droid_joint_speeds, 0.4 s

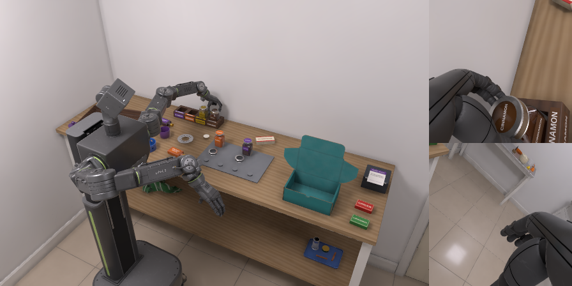R joints 124 26 -112 95 85 -67 71, 575 -65 312, 0 0 -100, 100 0 0, 81, tips 13 -10 103, 18 89 104, 3 90 105, -11 90 102, -24 88 86. L joints 95 119 -109 44 123 -47 -41, 63 839 106, 0 0 -100, -69 -73 0, 53, tips 13 -7 105, 20 -73 105, 5 -72 106, -8 -34 49, -18 -34 44. Torso joints 751. Base. Camera 1110 -931 1348, -41 69 -59, 87 50 -2

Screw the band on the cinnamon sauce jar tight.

[0.00, -0.01, 0.00, -0.02, 0.01, 0.00, -0.01, 0.00, 0.000, 0.000, 0.000, 0.000, 0.000, 0.000, 0.000, 0.000, 0.000, 0.000, 0.000, 0.000, 0.000, 0.000, 0.000, -2.16, -0.22, 0.32, 0.61, -0.39, 0.82, 3.17, 0.27, -0.002, 0.006, 0.000, 0.000, 0.000, 0.000, 0.000, -0.004, -0.001, 0.000, 0.004, 0.011, -0.001, 0.000, 0.010, -0.005, 0.000, 0.000, 0.000]
